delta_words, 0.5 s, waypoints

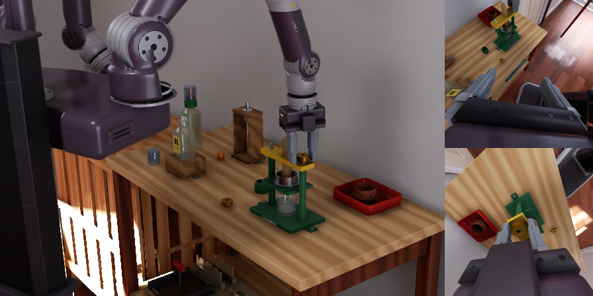R 166 635 1590, 2 100 2, -97 2 -25, 38. L -205 527 1673, 64 73 -23, -40 7 -91, 94. Base. Camera 813, -1 36 93, 100 3 0

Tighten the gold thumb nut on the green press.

R up 1 tipnear 1 ccw 64 tipright 1 L right 0 tipaway 0 B499500500
